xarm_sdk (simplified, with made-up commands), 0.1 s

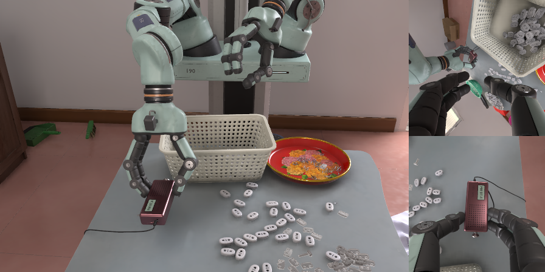R 903 -150 93, 35 3 -94, -8 -100 -6, 43, tips 0 -35 176, 15 31 178, -15 31 178. L 694 12 273, 70 -37 -61, -30 62 -72, 30, tips 0 27 177, 15 -25 178, -15 -26 178. Camera 1567 12 572, -88 -9 -47, -10 100 -1
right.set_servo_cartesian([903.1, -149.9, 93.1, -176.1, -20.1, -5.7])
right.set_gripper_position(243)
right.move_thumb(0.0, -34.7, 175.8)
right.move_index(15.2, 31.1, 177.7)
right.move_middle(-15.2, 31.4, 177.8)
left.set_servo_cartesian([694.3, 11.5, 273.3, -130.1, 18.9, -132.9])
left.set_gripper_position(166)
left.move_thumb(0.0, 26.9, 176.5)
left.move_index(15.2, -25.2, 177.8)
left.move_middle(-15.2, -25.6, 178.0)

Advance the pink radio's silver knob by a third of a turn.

right.set_servo_cartesian([913.5, -153.2, 65.2, -181.1, -23.3, 0.2])
right.set_gripper_position(159)
right.move_thumb(0.0, -4.7, 165.2)
right.move_index(15.2, 7.1, 169.9)
right.move_middle(-15.2, 7.8, 170.4)
left.set_servo_cartesian([694.6, 11.9, 273.1, -130.0, 19.0, -132.8])
left.set_gripper_position(167)
left.move_thumb(0.0, 26.3, 176.5)
left.move_index(15.2, -25.3, 177.7)
left.move_middle(-15.2, -26.0, 177.9)
